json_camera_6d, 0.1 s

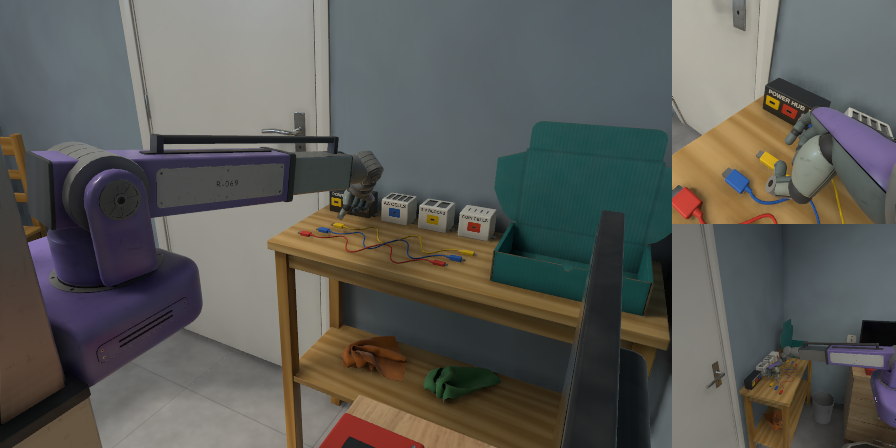R 22 -24 1359, -38 80 47, 33 -36 87, 12, tips 17 26 104, 17 69 106, 6 37 87, -9 31 79, -18 32 71. Base. Camera 531, -1 -93 -38
{"arm": {"position": [0.022, -0.024, 1.359], "rotation": [-0.865, -0.485, 0.129, 0.331, -0.357, 0.874], "gripper": 0.012, "thumb": [0.017, 0.026, 0.104], "index": [0.017, 0.069, 0.106], "middle": [0.006, 0.037, 0.087], "ring": [-0.009, 0.031, 0.079], "little": [-0.018, 0.032, 0.071]}, "base": [0.000, 0.000, 0.000]}

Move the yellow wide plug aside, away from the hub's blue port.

{"arm": {"position": [0.014, -0.013, 1.369], "rotation": [-0.854, -0.496, 0.157, 0.363, -0.352, 0.863], "gripper": 0.012, "thumb": [0.017, 0.026, 0.104], "index": [0.017, 0.069, 0.106], "middle": [0.006, 0.037, 0.087], "ring": [-0.009, 0.031, 0.078], "little": [-0.018, 0.033, 0.070]}, "base": [0.000, 0.000, 0.000]}
